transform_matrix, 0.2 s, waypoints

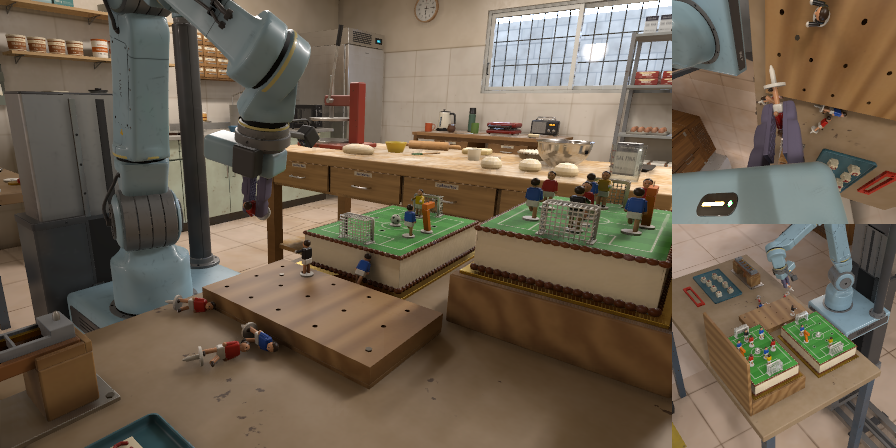R 406 -9 149, -25 9 -97, 93 31 -21, 9. Base. Camera 864 -382 286, -62 74 -27, 76 65 1
matrix: -0.286 0.926 -0.246 0.406 0.945 0.315 0.085 -0.009 0.156 -0.208 -0.966 0.149; gripper: 0.009
base: 0.000 0.000 0.000

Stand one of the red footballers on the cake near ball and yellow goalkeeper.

matrix: -0.481 0.852 -0.209 0.402 0.877 0.460 -0.142 0.034 -0.025 -0.252 -0.967 0.158; gripper: 0.000
